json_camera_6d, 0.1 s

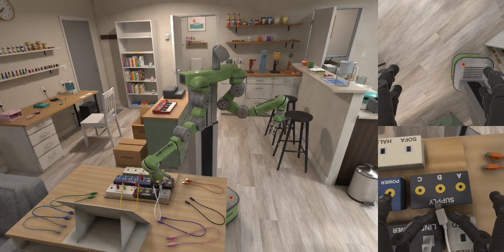R -184 366 1372, 15 61 78, 97 6 -24, 126, tips 18 -83 143, 18 82 143, -18 19 147, -18 -20 147. L 723 34 1707, 3 90 43, -79 29 -55, 126, tips 18 74 147, 18 -74 147, -18 -74 147, -18 74 147. Base. Camera 1775, -4 -90 -43
{"right": {"position": [-0.184, 0.366, 1.372], "rotation": [0.193, -0.792, 0.579, 0.970, 0.064, -0.235], "gripper": 0.126, "thumb": [0.018, -0.083, 0.143], "index": [0.018, 0.082, 0.143], "middle": [-0.018, 0.019, 0.147], "ring": [-0.018, -0.020, 0.147]}, "left": {"position": [0.723, 0.034, 1.707], "rotation": [0.617, 0.317, -0.720, -0.786, 0.289, -0.546], "gripper": 0.126, "thumb": [0.018, 0.074, 0.147], "index": [0.018, -0.074, 0.147], "middle": [-0.018, -0.074, 0.147], "ring": [-0.018, 0.074, 0.147]}, "base": [0.000, 0.000, 0.000]}

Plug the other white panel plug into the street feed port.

{"right": {"position": [-0.184, 0.377, 1.378], "rotation": [0.196, -0.796, 0.572, 0.969, 0.070, -0.235], "gripper": 0.126, "thumb": [0.018, -0.083, 0.143], "index": [0.018, 0.082, 0.142], "middle": [-0.018, 0.019, 0.146], "ring": [-0.018, -0.020, 0.147]}, "left": {"position": [0.724, 0.034, 1.708], "rotation": [0.617, 0.317, -0.720, -0.786, 0.288, -0.546], "gripper": 0.126, "thumb": [0.018, 0.074, 0.147], "index": [0.018, -0.074, 0.147], "middle": [-0.018, -0.074, 0.147], "ring": [-0.018, 0.074, 0.147]}, "base": [0.000, 0.000, 0.000]}
